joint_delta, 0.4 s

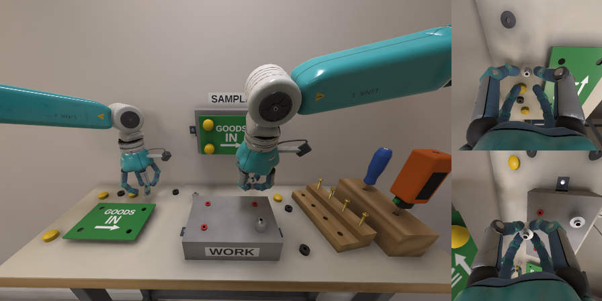R joints 76 30 -84 99 -121 77 134, 466 -64 126, 33 0 -94, -67 70 -24, 16, tips 0 -15 122, 15 0 123, 0 15 123, -14 0 122. L joints 64 39 -76 65 -100 72 -97, 544 253 49, 0 0 -100, -72 -70 0, 34, tips 0 24 123, 24 0 123, 0 -24 123, -24 0 123. Torso joints 571. Base. Head 0 25. Camera 168 0 348, 91 0 -42, 0 -100 0

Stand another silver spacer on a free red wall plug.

R476508495495512486478485t500506497i487499493m500488494r511499494 L500500500500500500500501t500500500i500500500m500500500r500500500 B500500500 E500500
